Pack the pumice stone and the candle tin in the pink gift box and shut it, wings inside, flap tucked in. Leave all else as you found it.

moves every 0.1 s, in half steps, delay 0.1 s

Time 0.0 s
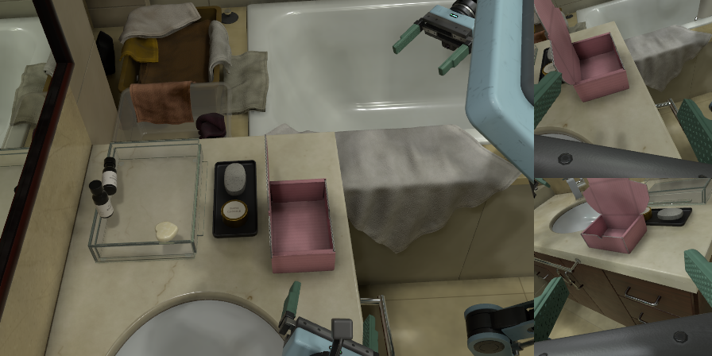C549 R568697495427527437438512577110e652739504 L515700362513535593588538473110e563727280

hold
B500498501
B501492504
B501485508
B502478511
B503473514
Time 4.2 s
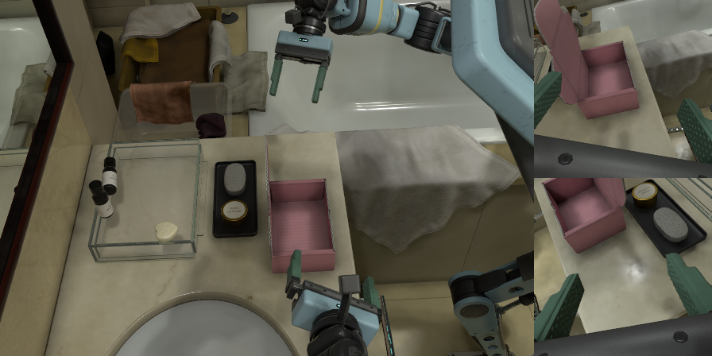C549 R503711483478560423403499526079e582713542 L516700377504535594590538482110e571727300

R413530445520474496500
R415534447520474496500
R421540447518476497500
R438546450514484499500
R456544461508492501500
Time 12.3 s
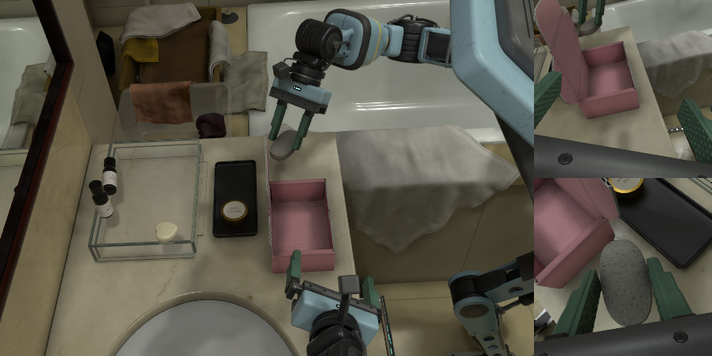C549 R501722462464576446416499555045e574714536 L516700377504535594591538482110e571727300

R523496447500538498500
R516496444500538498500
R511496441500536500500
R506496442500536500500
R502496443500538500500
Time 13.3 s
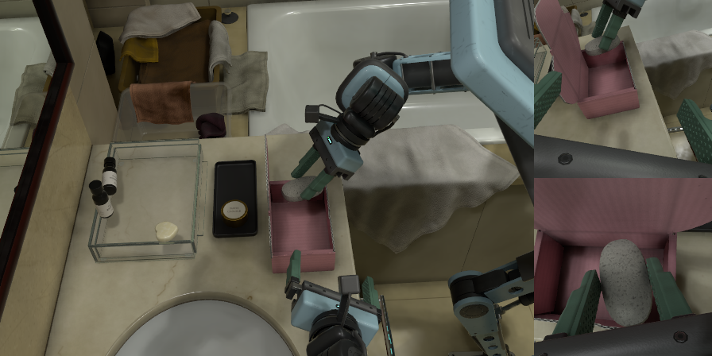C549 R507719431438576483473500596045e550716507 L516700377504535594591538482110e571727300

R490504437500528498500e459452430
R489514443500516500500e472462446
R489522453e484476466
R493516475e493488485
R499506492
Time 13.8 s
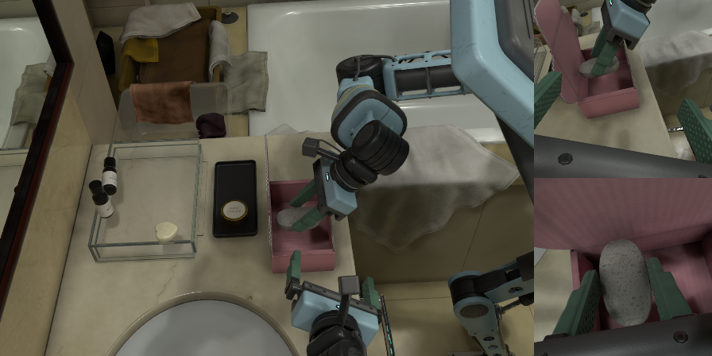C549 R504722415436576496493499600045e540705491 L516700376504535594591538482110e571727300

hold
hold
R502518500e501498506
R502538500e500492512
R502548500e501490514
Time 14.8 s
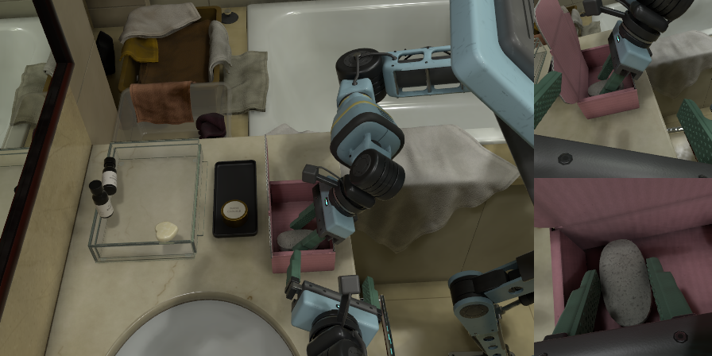C549 R505737414436576495493500600045e541705494 L516700376504535594591538482110e571727300

R500512500
hold
R500500500
hold
hold
R500468500
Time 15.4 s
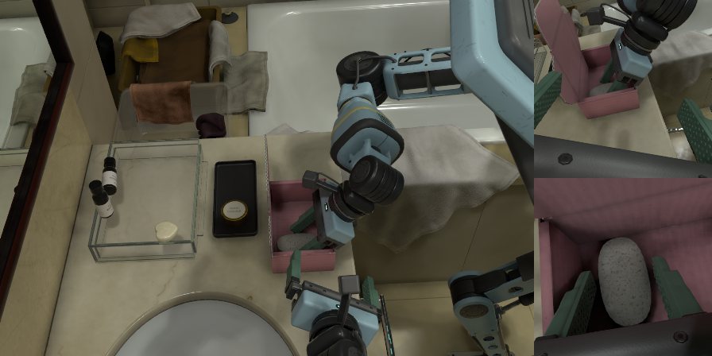C549 R505740414436576495493500600055e541706494 L516700376504535594591538482110e571727300

R500436502
R507414515500496500500
R511410528500490500500
R513416536500480500500e508452553
R515428538500468500500
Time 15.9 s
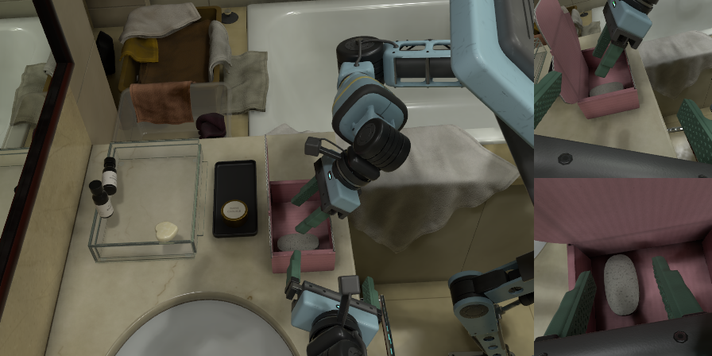C549 R506721418436576492487500599055e540698497 L516700376504535594591538482110e571727300

R515434540500464500500
R516436542500462500503
R516440544498462500500
R517440548498464500505
R517442550500464500500
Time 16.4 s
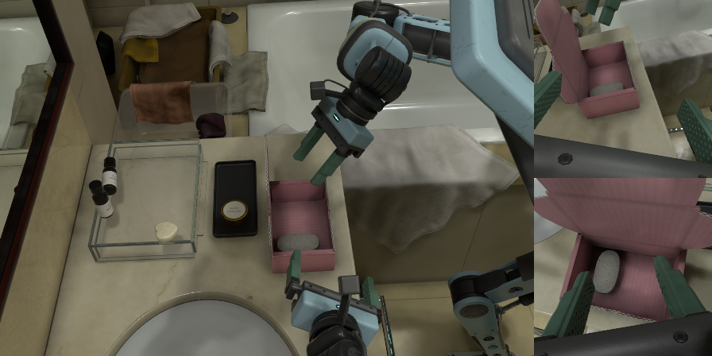C549 R511703430442576470454500589061e548689517 L516700376504535594591538482110e571727300

R516444552500462500504
R513450557500462500500
R505458560500464500503
R486480557500464500500
R466504549500462500504
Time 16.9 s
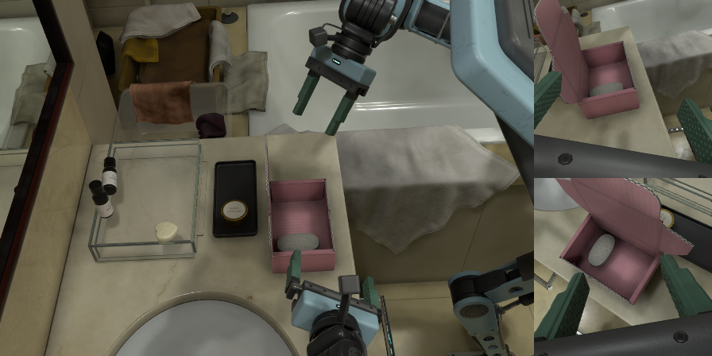C549 R513689445456576452426500568068e561686533 L516700376504535594591538482110e571727300

R450528528500462500500e507518505
R443544509500462500503
R442550494500464500500
R443552490500464502504
R445552486500462502500
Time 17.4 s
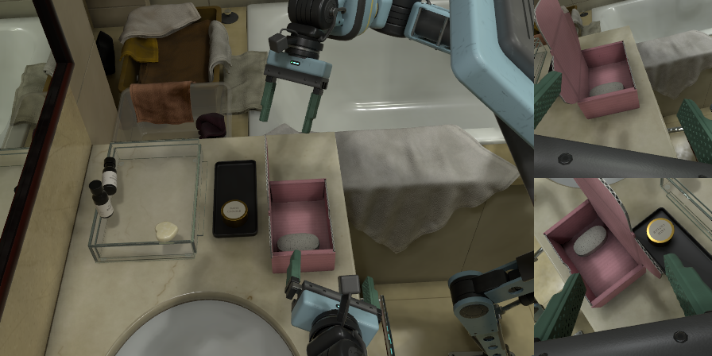C549 R499699450476576440407501538079e562692534 L516700376504535594591538482110e571727300

R444552482500462502500
R443550480500464502500
R446548482500464502500
R447550479500464502500
R447552477500466502500
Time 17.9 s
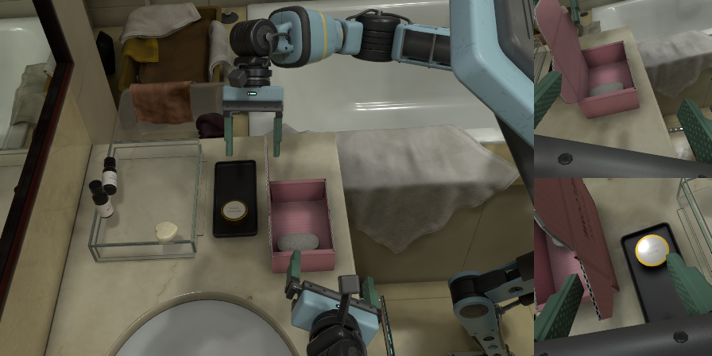C549 R484713444499576435400500502079e550697518 L516700377504535594591538482110e571727300

R451554477502474500500
R459554475502484500500
R475534484500494502500
hold
R498500502
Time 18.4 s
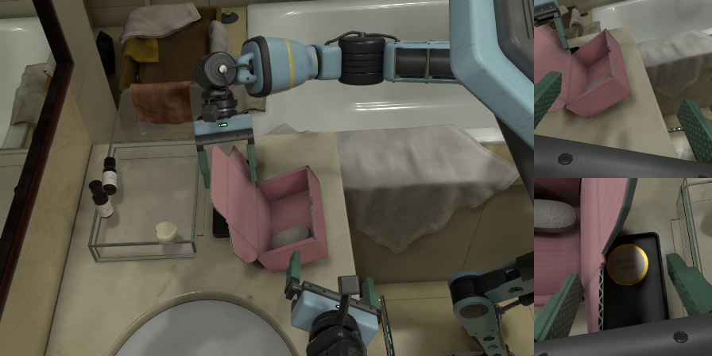C549 R474725439510576436401500485079e541697499 L516700376504535594591538482110e571727300

hold
hold
hold
R508498501
R516496501
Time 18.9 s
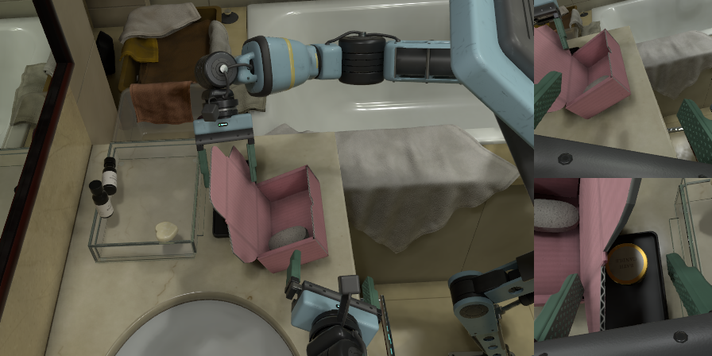C549 R474725439510576436401500485079e541697499 L516700376504535594591538482110e571727300

R521492502
R523490504
R525490505
R526490507
R526490507
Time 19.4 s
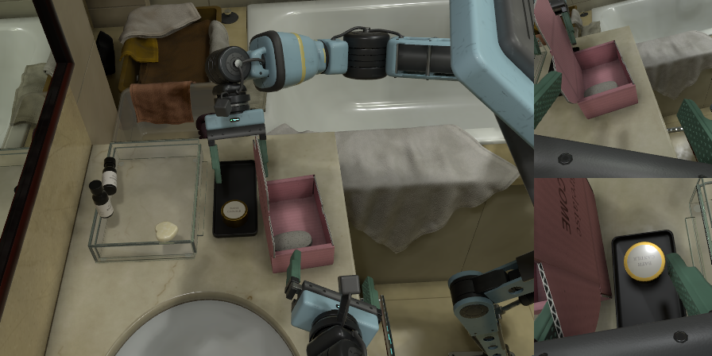C549 R480722440509576436401500485079e544699506 L516700376504535594591538482110e571727300

R523486512
R511476539
R503464562
R497458574
R495460570
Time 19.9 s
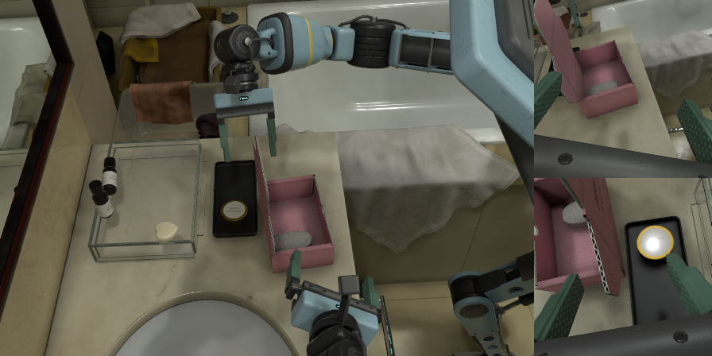C549 R484716450509576436401500485079e547697513 L516700377504535594591538482110e571727300

R479470551
R459476532500502500500
R445486512
R441490501498502500500
R461496497
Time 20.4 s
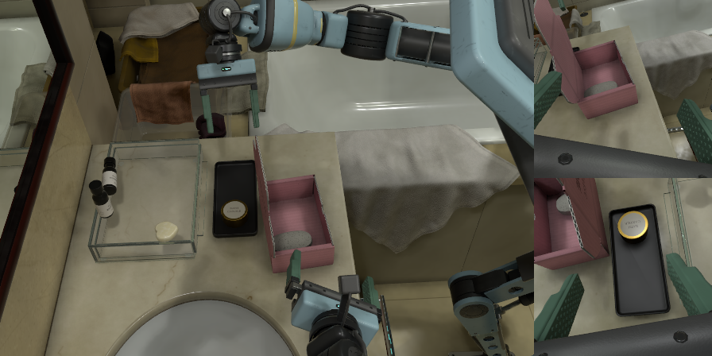C549 R474709460509575435401500486079e544689509 L516700377504535594591538482110e571727300

hold
hold
hold
R501530484490506500488
R502560465477510498481
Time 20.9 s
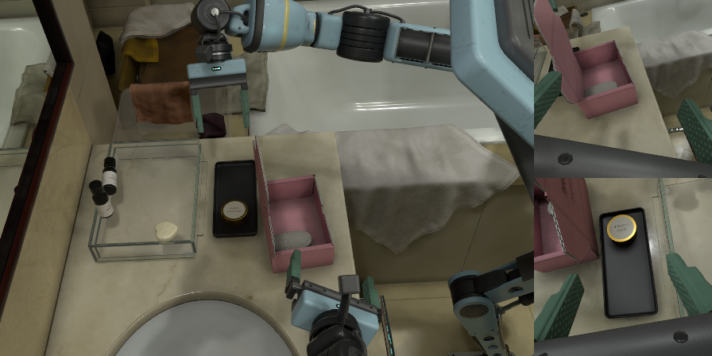C549 R471709460508575434401499487079e541685503 L516700376504535594591538482110e571727300

R503574461471512497500
R502570457471512499500
R507572458477510498500
R508570458484506499500
R511556461490504500500
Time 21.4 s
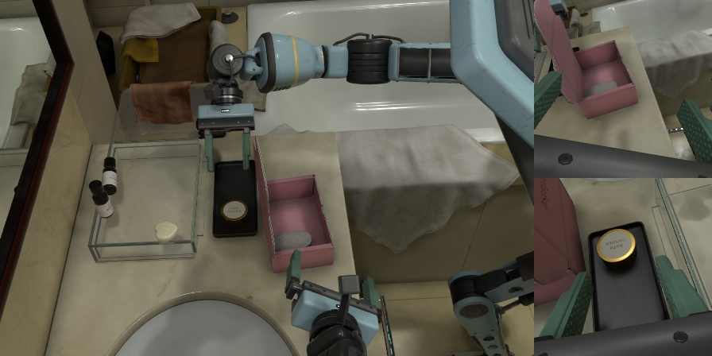C549 R472728448502557418400500497060e546705508 L516700376504535594591538482110e571727300

R516540465
R519520480
R522506496
R525500505
R527500505
